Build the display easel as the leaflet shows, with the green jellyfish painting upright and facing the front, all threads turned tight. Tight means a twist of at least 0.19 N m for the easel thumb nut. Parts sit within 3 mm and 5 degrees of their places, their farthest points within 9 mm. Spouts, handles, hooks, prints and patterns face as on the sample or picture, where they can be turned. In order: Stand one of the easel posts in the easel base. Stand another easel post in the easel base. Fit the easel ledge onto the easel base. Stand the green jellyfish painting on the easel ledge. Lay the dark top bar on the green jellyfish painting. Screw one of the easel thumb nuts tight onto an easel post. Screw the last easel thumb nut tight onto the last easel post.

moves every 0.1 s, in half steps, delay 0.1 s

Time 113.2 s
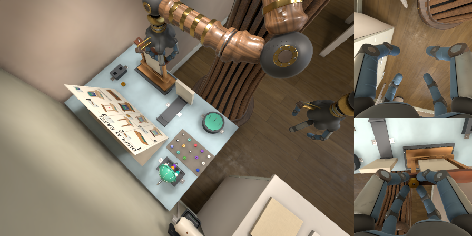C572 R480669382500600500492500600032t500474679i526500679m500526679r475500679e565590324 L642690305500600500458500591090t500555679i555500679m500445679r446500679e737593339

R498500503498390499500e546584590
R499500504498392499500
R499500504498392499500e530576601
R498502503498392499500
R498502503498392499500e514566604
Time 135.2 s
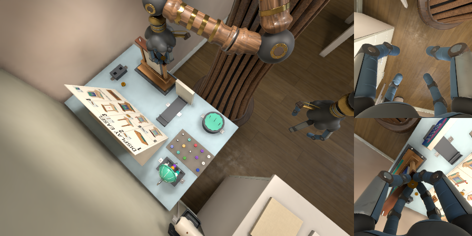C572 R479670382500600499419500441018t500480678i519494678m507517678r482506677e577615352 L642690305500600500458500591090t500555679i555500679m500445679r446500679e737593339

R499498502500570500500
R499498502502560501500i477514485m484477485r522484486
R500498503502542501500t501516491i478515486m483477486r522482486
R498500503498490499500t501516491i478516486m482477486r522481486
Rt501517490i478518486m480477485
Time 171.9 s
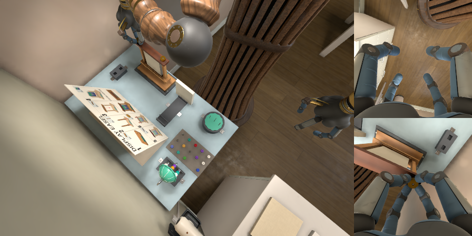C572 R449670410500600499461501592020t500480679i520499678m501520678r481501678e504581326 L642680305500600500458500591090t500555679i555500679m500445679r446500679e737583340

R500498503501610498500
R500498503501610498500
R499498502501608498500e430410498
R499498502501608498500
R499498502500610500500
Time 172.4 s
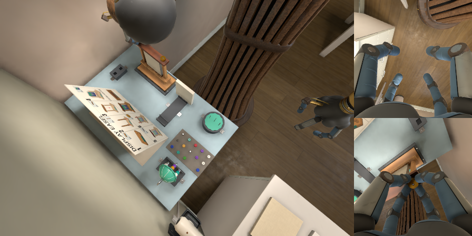C572 R449670410500600499560501580020t500480679i520499678m500520678r481501678e483557323 L642680305500600500458500591090t500555679i555500679m500445679r446500679e737583340

R500498503502610501500e432414522
R500498503501608498500
R502498501501608498500
R502498501501608498500m500489495r512499494
R502498501500608500500
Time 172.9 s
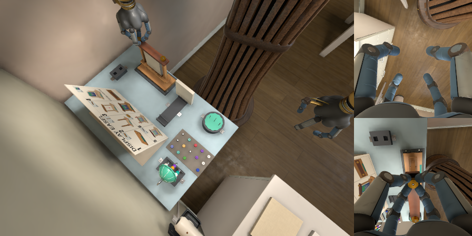C572 R449670410500600500599500489020t500480678i520500678m500520678r481501678e464535331 L642680305500600500458500591090t500555679i555500679m500445679r446500679e737583340

R500498503500606500500
R500498503498600499500
R500498503498564499500
R502498501501524498500
hold
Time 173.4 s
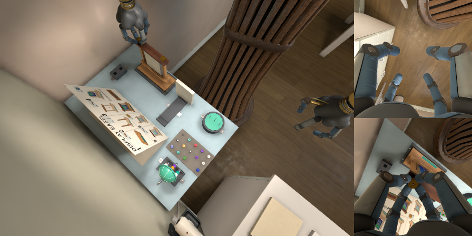C572 R448670411500600500561500421020t500481678i520500678m500520678r481501679e449519345 L642680306500600500458500591090t500555679i555500679m500445679r446500679e737583340

hold
R502498501
hold
R500498503499498502500t500505498i493500497m500494497r507499497e507504490
R500498503499494502500t500501500i499500500m500499500r501500500e516516482
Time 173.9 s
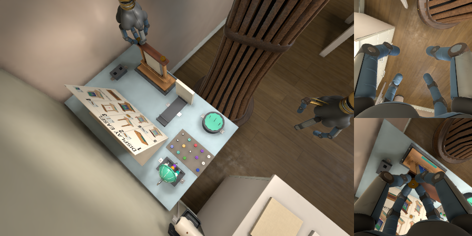C572 R449670410500600500561500421020t500481678i520500678m500520678r481501679e449519345 L642680305500600500458500591090t500555679i555500679m500445679r446500679e737583340

R500498503500488500500t500499500i501500500m500501500r499500500e518518479
R502498501500480500500t500498500i502500500m500501500r499500500
R502500501500458500500t500498499i502500499m500502499r498500499
R500500503500424500500t500497499i502500499m500502499r498500499
R500500503500400500500i503500500m500503500r497500500
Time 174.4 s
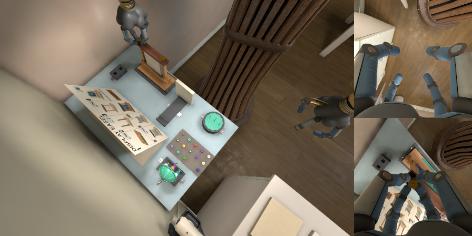C572 R448670410500600500580500440025t500478678i523500678m500522678r478501679e454524339 L642680305500600500458500591090t500555679i555500679m500445679r446500679e737583340

R502500501499392502500t500498500
R502500501499392502500i501499500m501501500
R502498504500392500500r498500500
R500500503500390500500t500499500m500501500r498499500e572576469
R500500503499390502500t500499501i501500501
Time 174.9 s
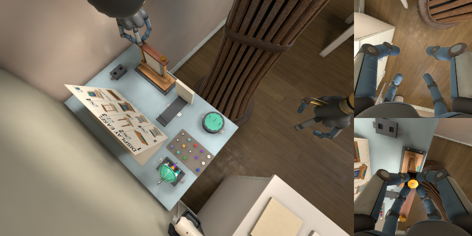C572 R449669410501600500593499537030t500476678i525499678m500525678r475501679e473545326 L642680305500600500458500591090t500555679i555500679m500445679r446500679e737583340

R500500503499392502500
R500500503499392502500
R500502503499392502500
R500500503500392500500e572582510
R500500503498392499500
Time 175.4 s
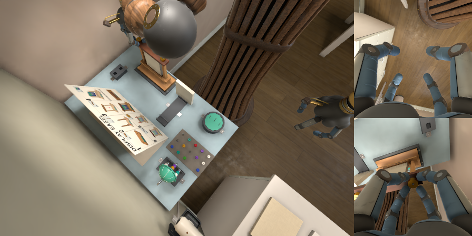C572 R449669410500600500515500599031t500475679i526500679m500525678r474500679e494568323 L642680305500600500458500591090t500555679i555500679m500445679r446500679e737583340

R500500503498392499500
R499502504499392502500
R499502504499390502500
R500500503498390499500
R500500503498392499500
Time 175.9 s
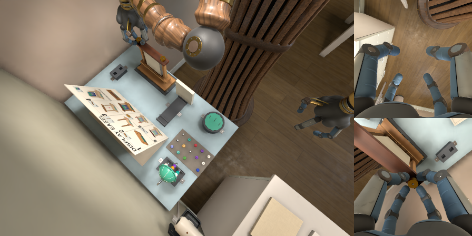C572 R449669410500600501422499562031t500475679i526500679m500525678r474500679e514591330 L642680305500600500458500591090t500555679i555500679m500445679r446500679e737583340

R498502503497392500500e559572562
R499502502497392500500
R500502503498392499500
R499500504500392500500
R499500504499392502500
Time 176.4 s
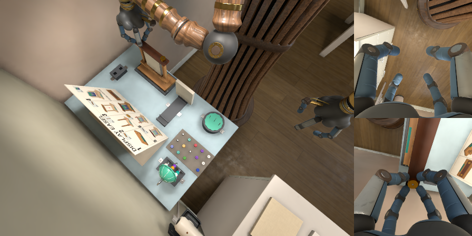C572 R449669410500600500407500464031t500475679i526500679m500525678r474500679e531612349 L642680305500600500458500591090t500555679i555500679m500445679r446500679e737583339

R500500503498392499500
R500502503498392499500
R498502503498390499500
R498500503498392499500
R498500503498392499500
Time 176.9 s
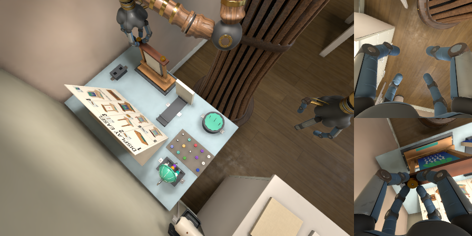C572 R449669410500600501484501401031t500475679i526500679m500525678r474500679e542626374 L642680305500600500458500591090t500555679i555500679m500445679r446500679e737583339

R500500503498412499500
R500500503497456500500
hold
R499500502500500500500
hold
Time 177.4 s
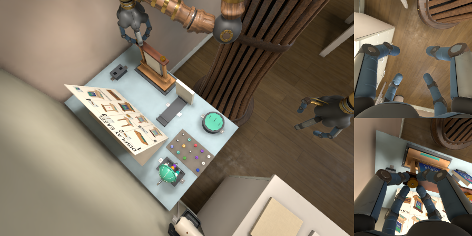C572 R449669410500600499534499406031t500475679i526500679m500525678r474500679e544629385 L642680305500600500458500591090t500555679i555500679m500445679r446500679e737583339

hold
hold
hold
R499502504
hold
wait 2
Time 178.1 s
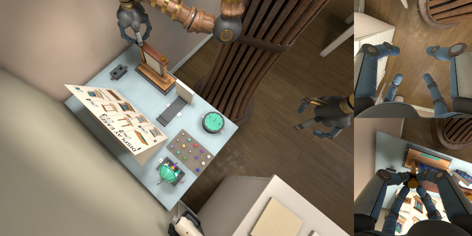C572 R449670410500600500534500406031t500475679i526500679m500525678r474500679e544629385 L642680305500600500458500591090t500555679i555500679m500445679r446500679e737583339

R499500502500504500500t500506500i494500500m500496501r505500500
R500500500500510500500e497494480
R499500502500518500500t500506500i494500500m500495500r505500500e492488460
R499500502500526500500t500501499i494500499m500494499r506500499e487482446
R499500502500538500500t500503499i497500499m500497499r503499499e484478437
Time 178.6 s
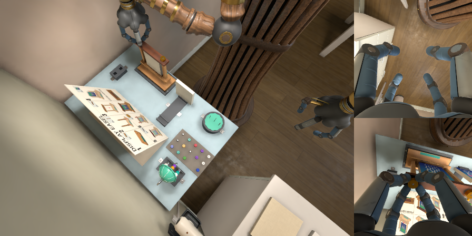C572 R449669410500600500521500402023t500479680i521499680m500522680r478501680e543627377 L642680305500600500458500591090t500555679i555500679m500445679r446500679e737583339

R499502502500550500500t500509495i488501493m499488494r511499494
R499502502500556500500t500516492i479502488m499480488r520499488
R500500503500564500500t500519488i474502483m499474483r526499483
R500500503500582500500t500518489r525498484
R499498502500596500500t500517490m498475485e464452414
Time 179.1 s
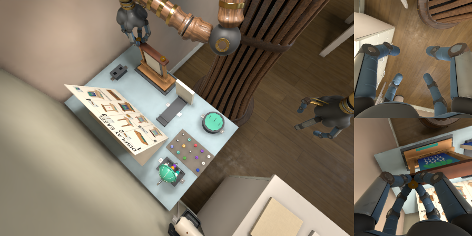C572 R449670410500600499471499404019t500482678i519499678m502520678r480502678e539622365 L642680305500600500458500591090t500555679i555500679m500445679r446500679e737583339

R499498502500600500500r524497485
R500498503503588500500i475503484
R500498503503560500500
R500498503500540500500
R499498504500534500500m496475484r524496485
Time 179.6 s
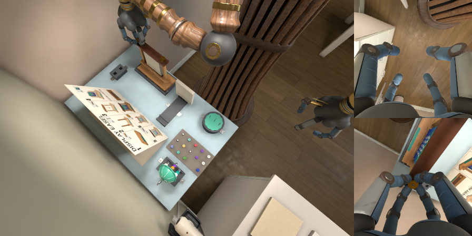C572 R449670410500600500413500450018t500482678i519499678m502520678r481502678e529610346 L642680305500600500458500591090t500555679i555500679m500445679r446500679e737583340

R499498504500532500500
R499498502500532500500e481472471
R500498503500546500500
R499498502500574500500
R500498503500586500500t500515491i477504486m497478486r522496487
